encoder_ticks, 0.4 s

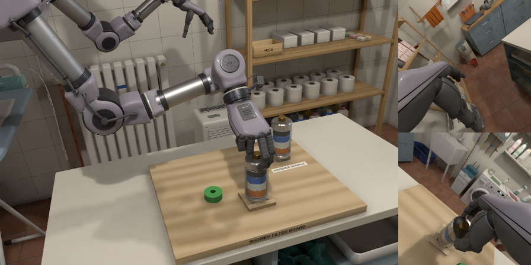R joints 18 -3 84 -39 -96 78, 503 -354 153, 1 1 -100, 11 -99 -1, 50, tips 14 13 124, 23 79 125, 5 78 125, -12 43 56, -28 40 51. L joints 29 27 96 26 -87 3, 592 425 295, 0 0 -100, -100 0 0, 96, tips 15 12 123, 26 -105 124, 5 -106 125, -16 -106 122, -40 -102 103. Torso joints 793. Base. Camera 212 -986 593, 21 86 -47, 96 -28 -8
2251,2016,3005,1602,960,2939,50,14,13,124,23,79,125,5,78,125,-12,43,56,-28,40,51,2372,2351,3138,2348,1062,2077,96,15,12,123,26,-105,124,5,-106,125,-16,-106,122,-40,-102,103,793,0,0,2048

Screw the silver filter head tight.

2317,2012,2906,1587,857,3126,52,14,12,124,23,80,125,5,80,125,-12,43,56,-27,40,51,2373,2352,3137,2349,1061,2077,96,15,12,123,26,-105,124,5,-106,125,-16,-106,122,-40,-102,103,793,0,0,2048
